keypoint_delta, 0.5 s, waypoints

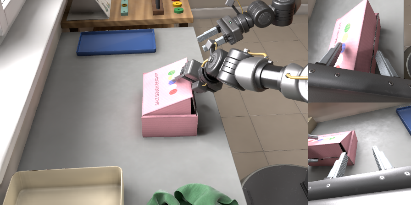R 151 625 1228, -90 40 -17, -18 1 98, 60. L 85 663 1034, -40 66 64, 86 51 1, 80. Base. Camera 775, -1 58 82, 100 3 0

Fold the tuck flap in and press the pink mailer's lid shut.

R500500500 L505502500519504498505511500 B500500500
